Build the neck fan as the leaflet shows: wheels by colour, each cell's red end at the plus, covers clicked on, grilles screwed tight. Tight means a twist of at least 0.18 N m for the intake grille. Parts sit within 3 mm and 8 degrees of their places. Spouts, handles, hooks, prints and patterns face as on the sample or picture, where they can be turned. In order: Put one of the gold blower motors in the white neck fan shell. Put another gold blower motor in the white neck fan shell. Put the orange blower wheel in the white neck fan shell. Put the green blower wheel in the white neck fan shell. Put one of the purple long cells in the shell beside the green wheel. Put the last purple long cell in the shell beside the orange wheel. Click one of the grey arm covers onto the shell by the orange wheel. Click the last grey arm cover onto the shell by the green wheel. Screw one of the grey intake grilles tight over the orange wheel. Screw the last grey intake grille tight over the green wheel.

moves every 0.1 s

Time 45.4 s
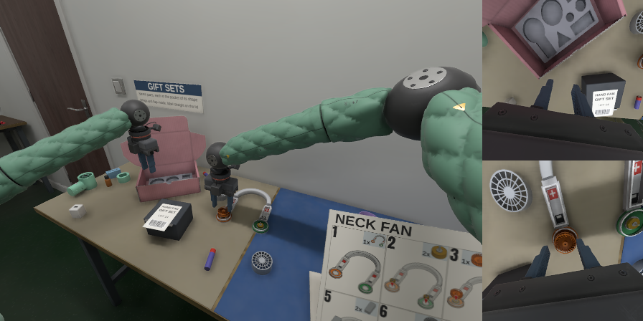C527 R483628400500600500592500461052e578518333 L413599420500600500584500445036e334577328

hold
hold
hold
R500499499500500500462
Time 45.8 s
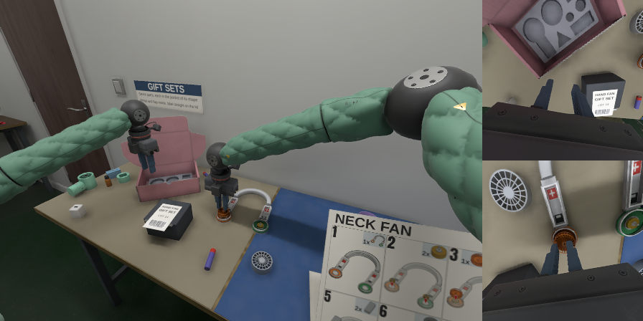C527 R483628400500600500592500461012e578517333 L413599420500600500584500445036e333577328

hold
hold
R501498499
R501499499
R501505499
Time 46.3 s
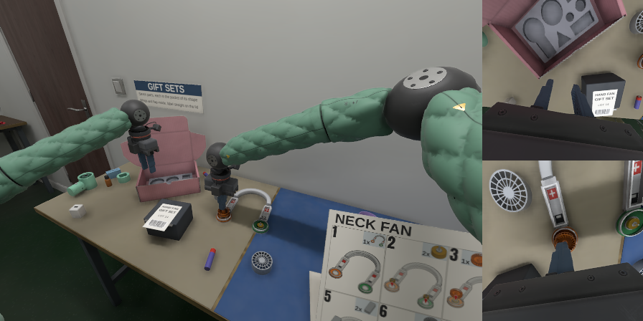C527 R483628400500600500592500461000e578518334 L413598420500600500584500445036e333577328

R501511499
R500511499
R500508498
R500512498e491513505
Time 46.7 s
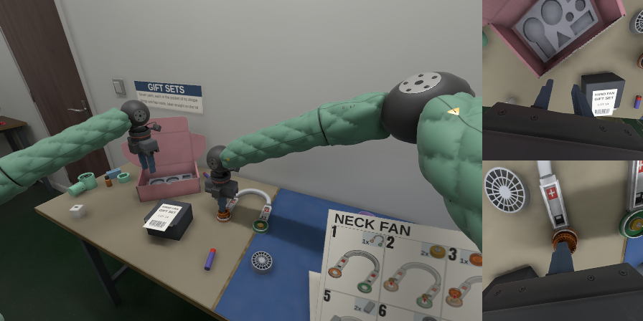C527 R483631400500600501592500461000e577520335 L413598421500600500584500445036e333578329

R500515498
hold
R501514499
hold
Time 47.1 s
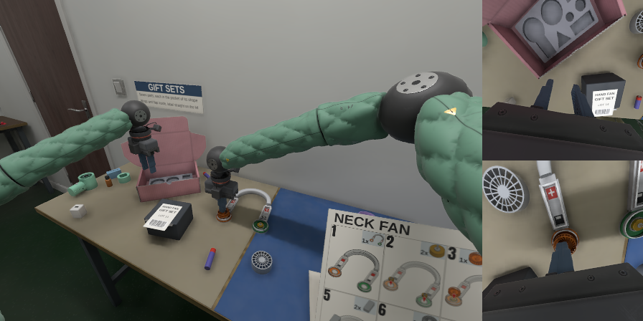C527 R483631401500600500592500461000e576519335 L413599421500600500584500445036e334578329

hold
R500515499
R500517499
R500516498
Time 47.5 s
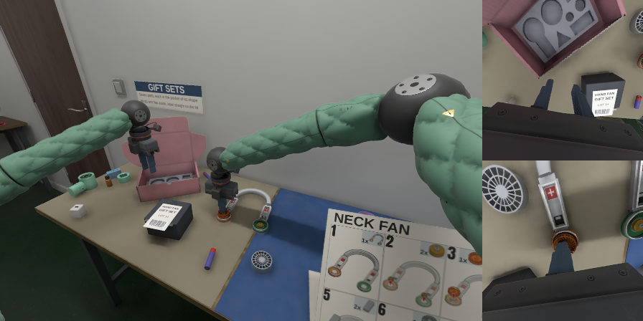C527 R483632401500600500592500461000e576520336 L413598421500600500584500445036e334578330

hold
hold
R500518499
R500521499
hold
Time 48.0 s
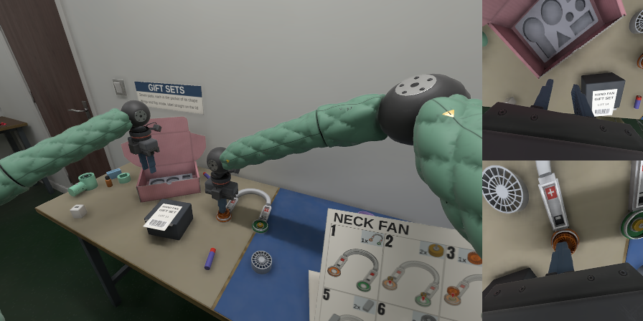C527 R483632401500600501592500461000e576521336 L413598422500600500584500445036e334578330

hold
R500513499
R501502498
R504486497500500500500
